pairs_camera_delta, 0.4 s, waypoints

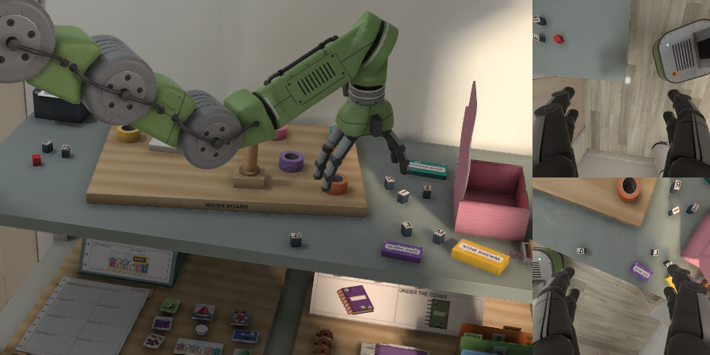R 167 -12 1553, 1 81 59, 95 -20 25, 126, tips 18 -74 147, 18 74 147, -18 74 147, -18 -74 147. L -622 -93 1608, 6 84 55, -13 55 -83, 126, tips 18 74 147, 18 -74 147, -18 -74 147, -18 74 147. Base. Camera 1707, 6 -88 -48

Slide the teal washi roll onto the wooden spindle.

R: position x=+2 y=+1 z=+3 rotation rx=-0.1 ry=+0.0 rz=+0.1 | L: position x=+2 y=+0 z=+2 rotation rx=+0.0 ry=+0.0 rz=+0.1 | base forward=+23 left=-62 turn_left=+6.9
